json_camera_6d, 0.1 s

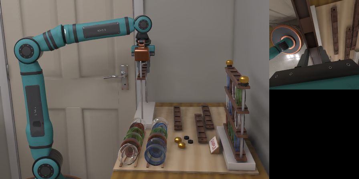R 45 -95 1729, 3 97 24, 99 -1 -10, 35. Camera 560, -3 -97 -23
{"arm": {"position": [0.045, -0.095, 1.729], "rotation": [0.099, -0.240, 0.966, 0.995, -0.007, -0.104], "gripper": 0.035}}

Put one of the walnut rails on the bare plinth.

{"arm": {"position": [0.046, -0.054, 1.739], "rotation": [0.099, -0.239, 0.966, 0.995, -0.008, -0.104], "gripper": 0.000}}
